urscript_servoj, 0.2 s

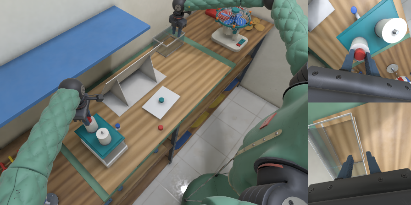R joints 92 64 -108 82 -87 74 -63, 823 -605 155, 0 0 -100, -99 16 0, 34. L joints 103 47 -113 104 95 -75 91, 778 237 241, 0 0 -100, -58 81 0, 28. Torso joints 774. Base. Camera 278 432 1021, 33 -46 -82, -82 -57 0
servoj([1.6114, 1.1128, -1.8820, 1.4287, -1.5169, 1.2929, -1.1000]) # right
rq_move(176) # right
servoj([1.7981, 0.8190, -1.9640, 1.8185, 1.6647, -1.3076, 1.5813]) # left
rq_move(190) # left
set_torso([0.774])
set_base([0.000, 0.000, 0.0000])

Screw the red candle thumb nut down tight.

servoj([1.7862, 0.8203, -1.9544, 1.8167, 1.6576, -1.3129, 1.0930]) # left
rq_move(216) # left
set_base([0.000, 0.000, -0.0001])
